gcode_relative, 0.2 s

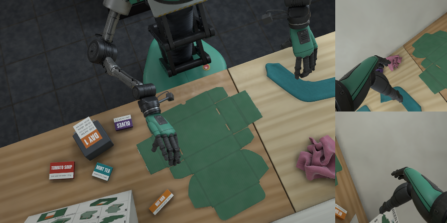R 712 -312 1080, 73 -35 -59, 68 48 56, 96, tips 15 -12 123, 21 106 124, 4 106 125, -13 107 122, -28 104 102. L 579 187 1157, 0 0 -100, -100 0 0, 96, tips 15 12 123, 21 -106 124, 4 -106 125, -13 -107 122, -28 -104 102. Base. Camera 974 -334 2180, -34 7 -94, 34 94 -5

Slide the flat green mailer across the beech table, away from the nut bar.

T1 G91 G1 X-17.7 Y3.6 Z-58.3 A13.7 B15.1 C-1.6 S96.0
